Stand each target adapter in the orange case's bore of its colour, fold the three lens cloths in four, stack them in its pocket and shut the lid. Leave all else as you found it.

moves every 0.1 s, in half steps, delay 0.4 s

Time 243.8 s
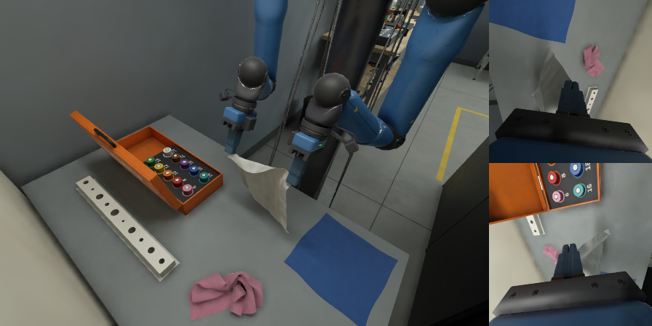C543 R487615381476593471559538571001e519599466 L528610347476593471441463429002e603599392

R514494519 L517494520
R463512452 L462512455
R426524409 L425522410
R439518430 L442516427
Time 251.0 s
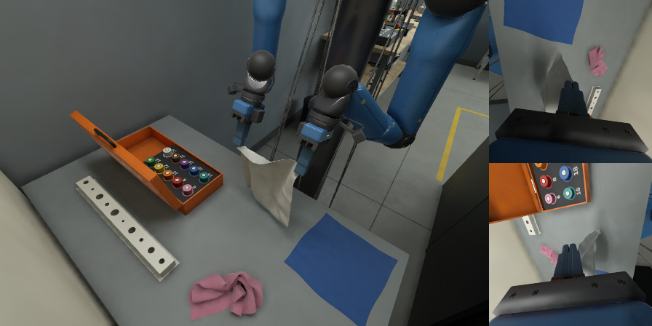C543 R497612393476593471559538571001e519597479 L538607359476593471441462429002e615597395

R498498501 L502504499
R498496501 L503506498
R497494502501500497500 L503508498
R495494503 L502510496502500499500
R495494503 L502510496
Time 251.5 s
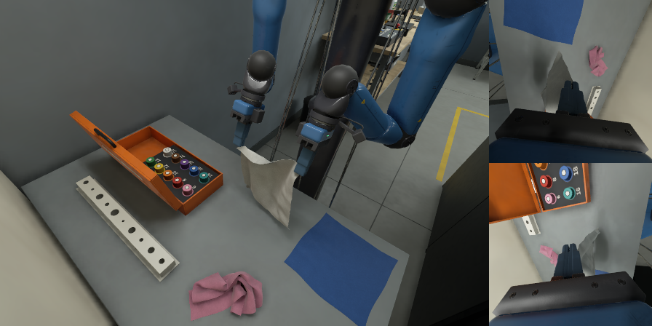C543 R497612393476593471559538571001e520597479 L538607359476593471441462429002e616597396

R495494503502500499500 L502510496502500499500
R497494502 L502510496
R498496501 L502506496
R498498501 L502504499
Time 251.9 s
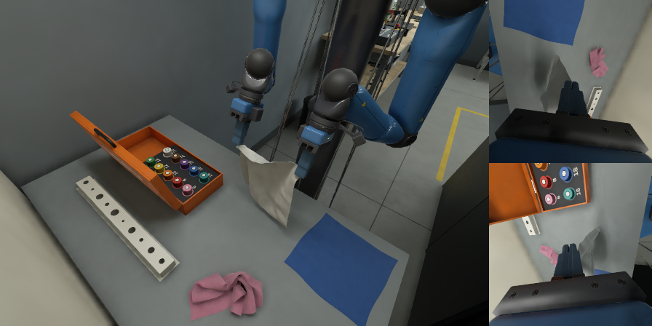C543 R496611393477593471560537571001e520597478 L539609358476593472441463429002e617597396

hold
hold
hold
hold
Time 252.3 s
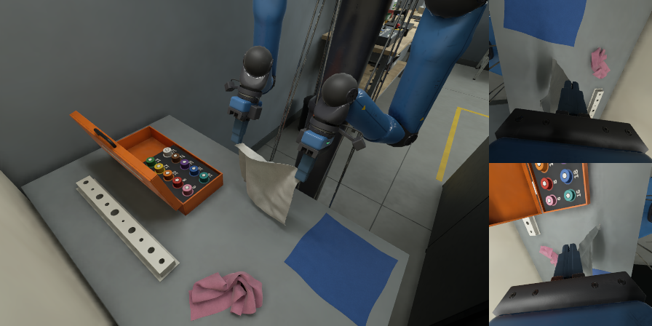C543 R496610394477593472560536572001e520597477 L539611358477593472440464428002e618597397

hold
R498500497 L498500497
R495502496 L496500493
R494502494 L495500492
R495500496
